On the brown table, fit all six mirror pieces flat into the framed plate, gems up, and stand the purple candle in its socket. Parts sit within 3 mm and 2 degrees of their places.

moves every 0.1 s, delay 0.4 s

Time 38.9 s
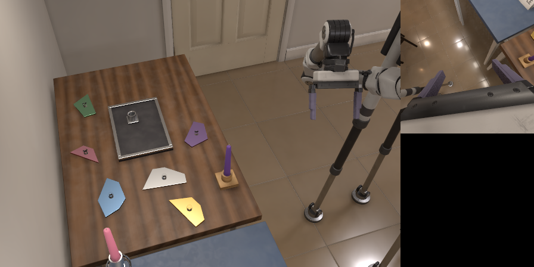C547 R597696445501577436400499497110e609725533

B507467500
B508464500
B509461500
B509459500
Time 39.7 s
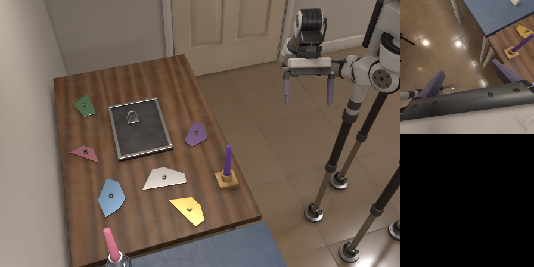C547 R582696460501577436400499497110e592725548

B511452499
B511452500
B511452500
B511453500
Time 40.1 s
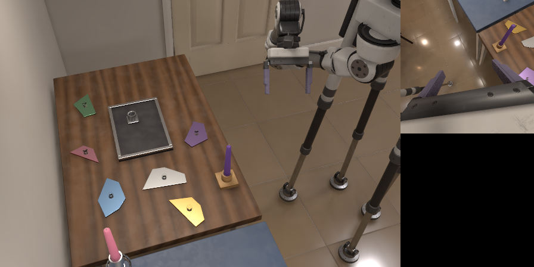C547 R567696474501577436400499497110e579725561

B510454500
B510456500
B509457500
B509460500
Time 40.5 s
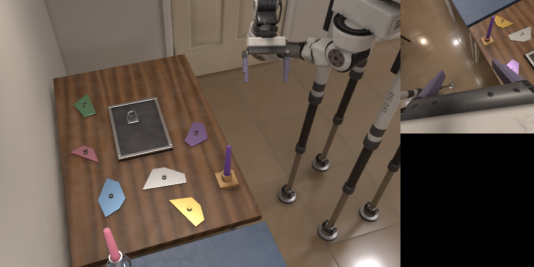C547 R553696487501577436400499497110e565725574

B509462500
B508466500
B507469500
B506472500
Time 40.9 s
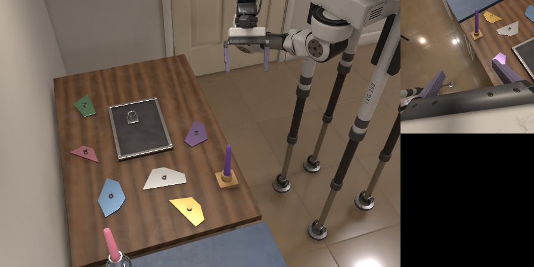C547 R540696500501577436400499497110e551725587

B506476500
B505480500
B503485500
B502489500
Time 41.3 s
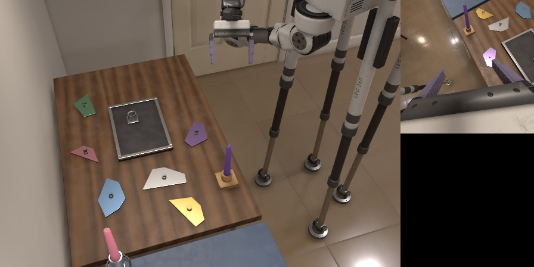C547 R529696510501577436400499497110e541725597

B501493500
hold
hold
hold
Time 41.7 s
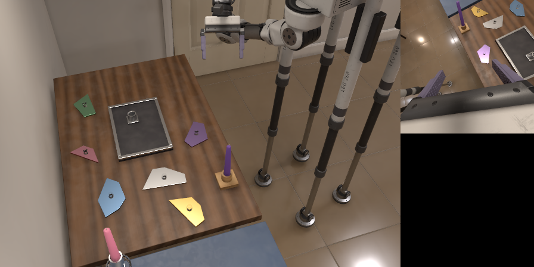C547 R523696516501577436400499497110e535725603

hold
R500500500500499500500
R502498498499497501500
R504496496499495502500
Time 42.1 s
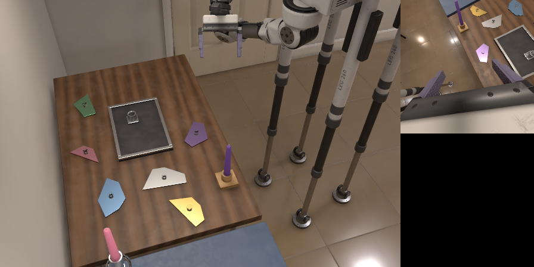C547 R522696517501577436400499497110e533725604

R507494494498492502500
R509492493498489503500e489500489
R511490491497486504500e486501485
R513489490496483505500e484500483
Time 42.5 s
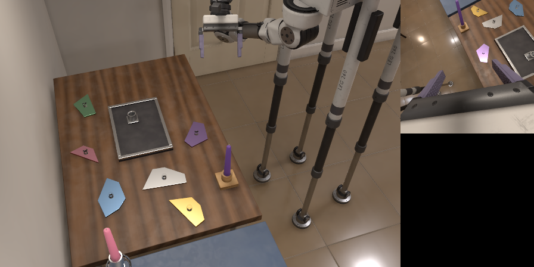C547 R522695517502577436400498495110e533725604

R515487489495480505500e483500482
R518485489494478506500e482499479
R521483489493475507500e480499474
R523482490492473508500e479500471
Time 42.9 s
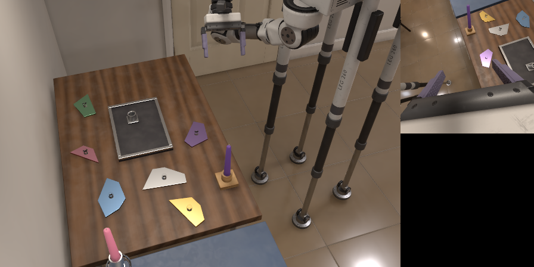C547 R525693515506575435401495484110e529725600

R525481492490471508500e480500469
R527479494489469508500e480499467
R529478496487466509500e480500463
R529478499485465509500e481499459
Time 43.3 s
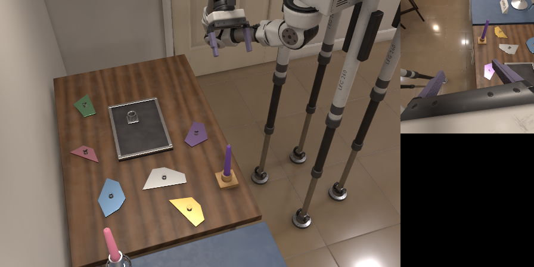C547 R532687510521571433413483454110e522725592

R529478502483463509500e483501456
R529478506482462509500e484500452
R529478510480460508500e487500449
R527479514478459507500e490501448
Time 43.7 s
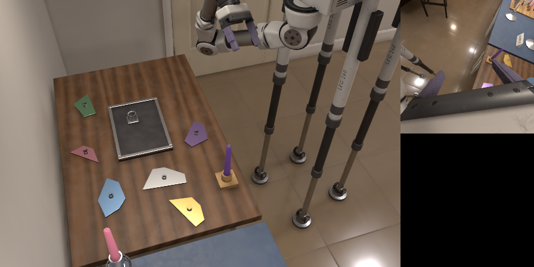C547 R543678507541565436442465427110e514724579

R524480518475458506500e494501446
R520482522474457505500e497501444
R516483525472457504500e501500441
R511486528471457502500e505500441
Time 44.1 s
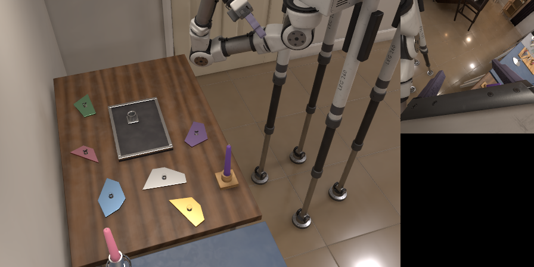C547 R555669509564557448490440421110e507724560

R505488529470456500500e509501441
R499492530469455498500e513501443
R493496537466454497500e516498444
R489509555461452501500e515492448
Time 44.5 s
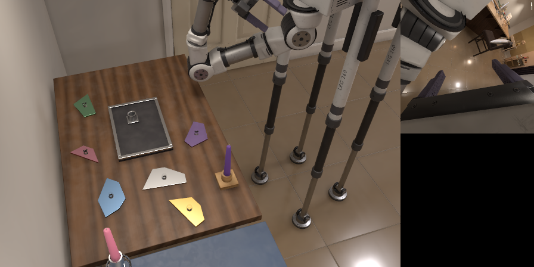C547 R563662518583549473534417455110e505724538

R483522568458452506500e512482453
R476528567459452510500e512468450
R467525553465452511500e516455447
R459523538469452512500e523449442
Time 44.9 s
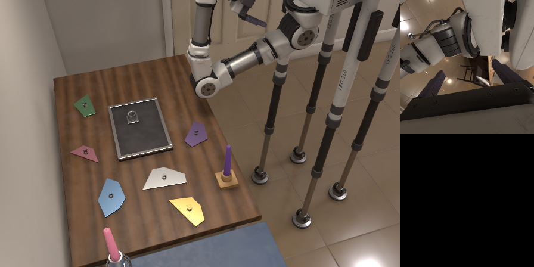C547 R564659528590543502543410510110e510723516

R451525524472454513500e528446447
R446529510472455513500e534446451
R443530496472456512500e539448455
R442531481473458511500e542449462
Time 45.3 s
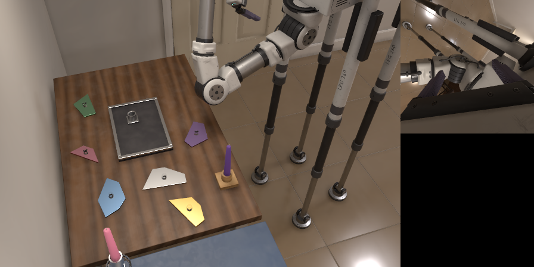C547 R556667553575560529519439577110e515712496

R444530468474460511500e544452468
R449529457474462511500e545456473
R455525448474464511500e545455479
R462522441475467510500e544459484
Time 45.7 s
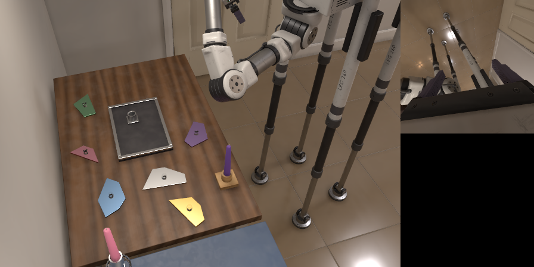C547 R533679561537586536463478590110e528692476

R469518436476470509500e542462489
R477514434477473507500e539465493
R484510435478476507500e536467497
R491507439480478506500e533471499
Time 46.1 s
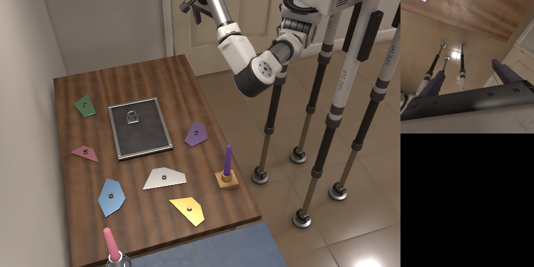C547 R513691545510598514422499563110e545674465

R496504443482481505500e529475501
R499502448484484504500e525478503
R502500455486487503500e521482503
R504499463488489502500e517485503
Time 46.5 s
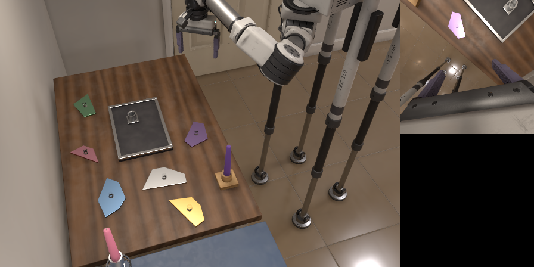C547 R503697522501599488405505531110e561660462

R504498470490491502500e513487503
R503499478493494501500e510491503
R502499487496496501500
R501500494
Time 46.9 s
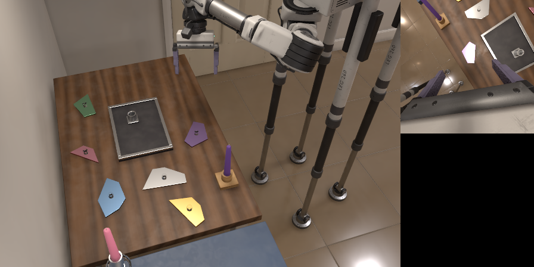C547 R502699497501593463400502503110e572652462

hold
hold
hold
hold
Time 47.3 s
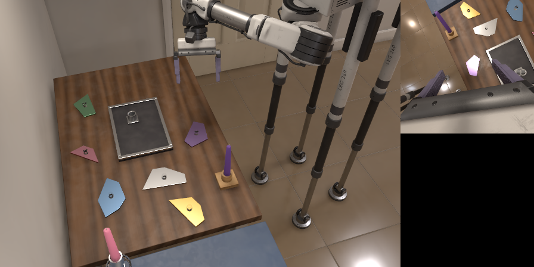C547 R503698488504589454400500493110e576648463

R500506501500500500482
R500513501499500500465
R499525501
R498535501500500500460
R498542501500500500471
R497544501500500500468
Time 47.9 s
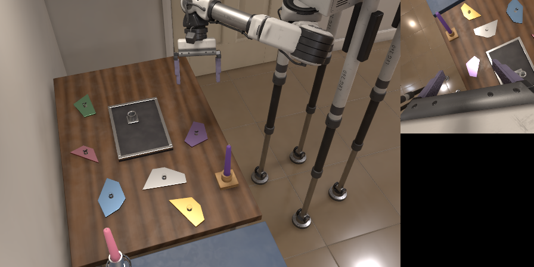C547 R503699487504588454400500492110e576648463

R497544501
R497545502500500501492
R498545502e489524494
R498543502
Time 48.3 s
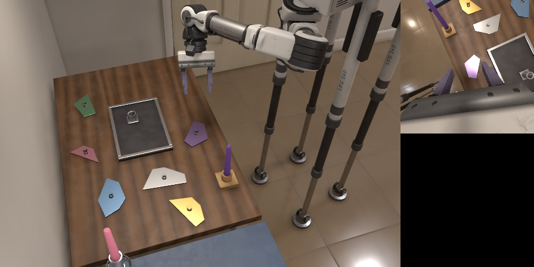C547 R503711487504588453400500492058e573653461

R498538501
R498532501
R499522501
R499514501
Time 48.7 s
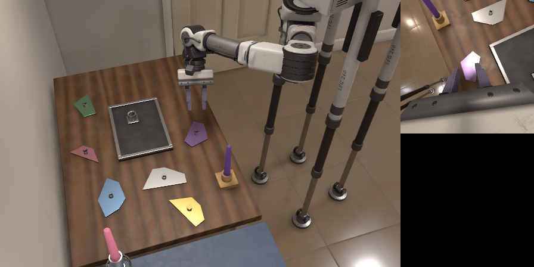C547 R502729487503588452400499492036e569661459

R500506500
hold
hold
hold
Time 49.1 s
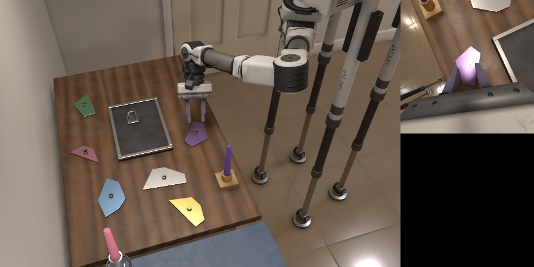C547 R501743488503588452400499492036e565668458

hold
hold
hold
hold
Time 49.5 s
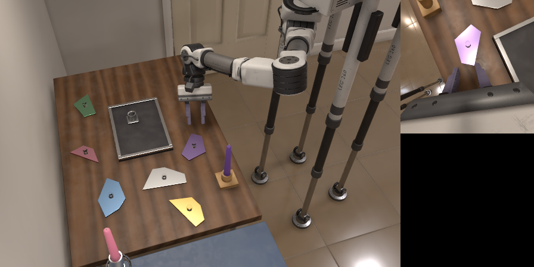C547 R501744488503588452400499492036e565669458

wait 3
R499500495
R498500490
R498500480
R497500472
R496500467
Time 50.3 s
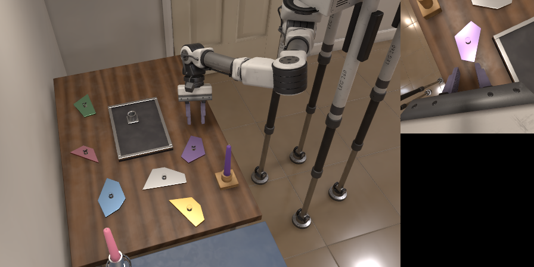C547 R501744488503588452400499492036e565669458

R496500468
R497500476
R498499484
R499499492
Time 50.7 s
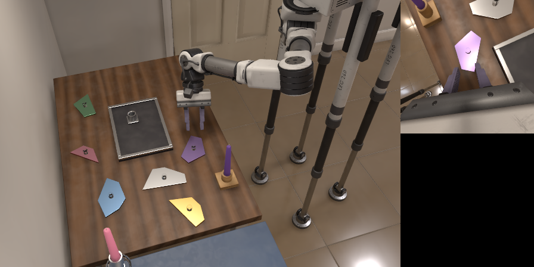C547 R500744481503588452400499492036e569668457

R499500497
hold
hold
hold
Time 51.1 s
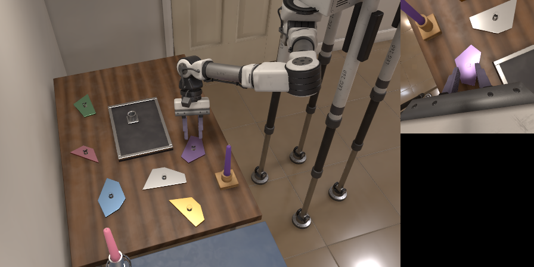C547 R499744470503588452400499492036e573668456

R501504499
R501508498
R500514497
R500517496
R500516496500501499500
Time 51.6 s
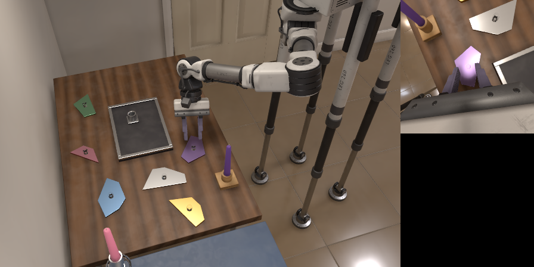C547 R499744470503588452400499492036e574668456

R500513496500501499464
R500508498
hold
R500501500
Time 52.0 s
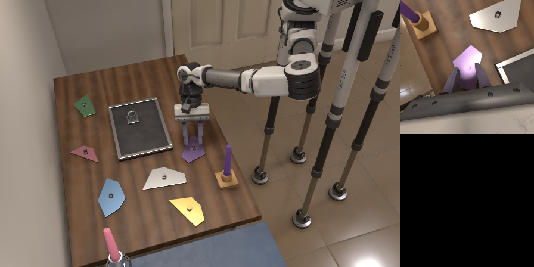C547 R499750468503588452400499492036e573671456

hold
hold
R500493500
R500485500500501500500
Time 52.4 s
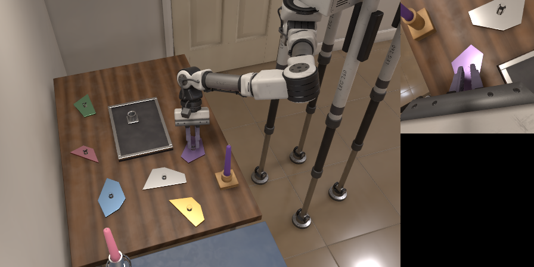C547 R499753468504588452400500493015e573673455

R497477501500506500500
R494476503500513500500
R490482505500522500500
R487490506500530500500
R484496507500536500500
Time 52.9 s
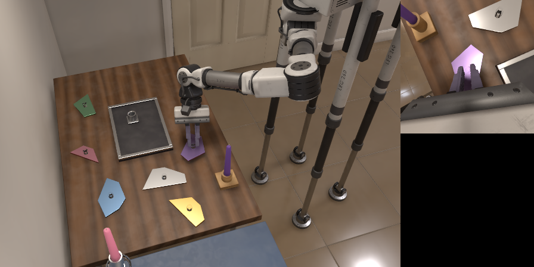C547 R499749468503588452400500494015e573671456

R482499508500539500500
R482500508500540500500
R482500508500541501500
R482500508501541500500
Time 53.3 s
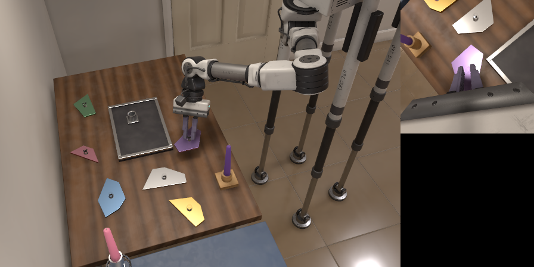C547 R495743470488588454404501526015e578666456

R482500508500541500500e515501500
R481500508500541500500
R482500509500541500500
R482499509501541500500
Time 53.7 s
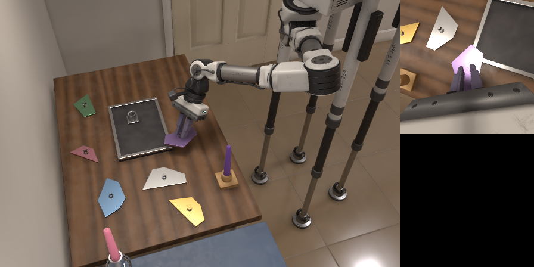C547 R488743473465588467432501573015e585667455

R482499508500541500500
R482499508500541500500
R482500509500541500500
R482499509500541500500
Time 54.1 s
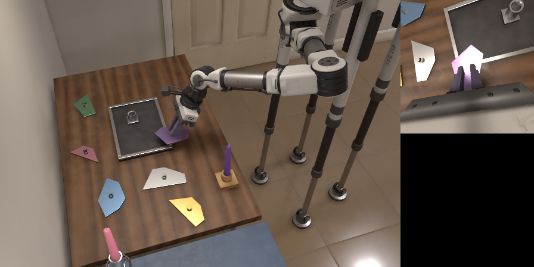C547 R481743476455588487475501597015e590668455

R483499509500540501500
R485499507500535501500
R488500506500529500500
R492501504500519500500
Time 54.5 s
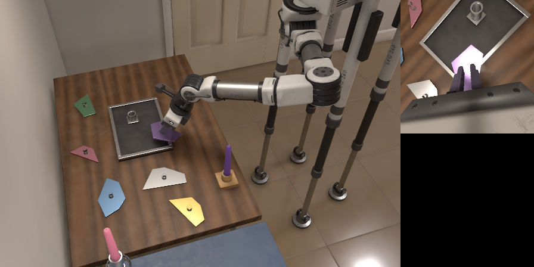C547 R473743479457589517536500593015e587674454

R496503502500511500500
R499506500
R499509500
R500510500
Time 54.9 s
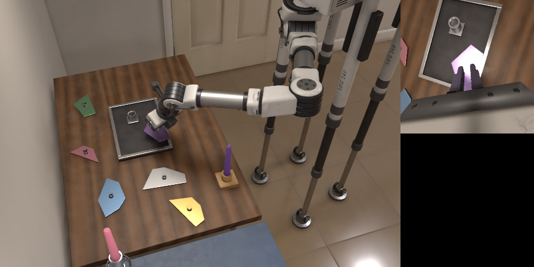C547 R467743482468588534573500568015e577684454

R500507500
hold
hold
hold
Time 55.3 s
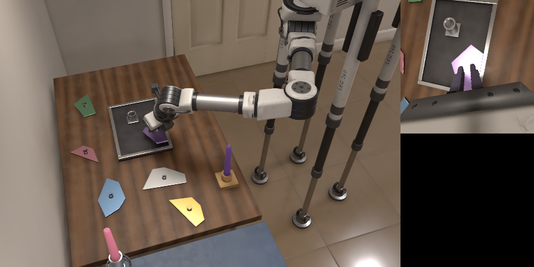C547 R467745482470588536577500564015e574687454

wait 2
R500501499500501500500
R501502498
R501504498
R500505499
R500506500
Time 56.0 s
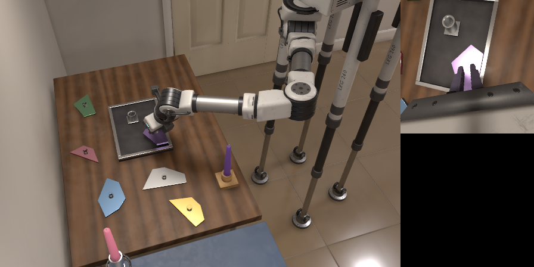C547 R467747482470588536577500564015e574688454

R500506500
R501505499
R501503499
R501502500
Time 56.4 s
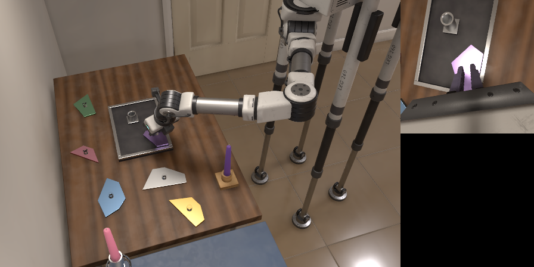C547 R467749482471588536578500563015e574688454

R501501500
hold
hold
R500501500500500500510
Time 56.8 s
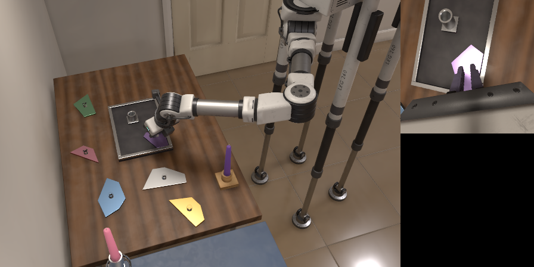C547 R467750482471588536578500563015e574690454

R500501500500500500509
hold
hold
hold
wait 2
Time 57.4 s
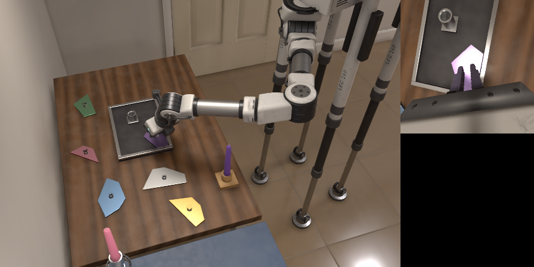C547 R467750482470588536578501563015e574690454

hold
R500493500
R501485498500499500500
R503479489500495500500
R506480477500490500512
R510486459500482500500
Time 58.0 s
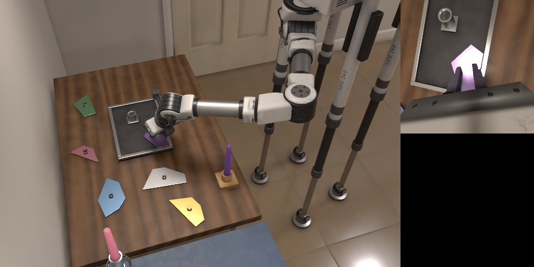C547 R467751482470588536578500563024e574690454

R514492445500475500500
R517498434500469500500
R517501431500468500500
R515504438500471500500
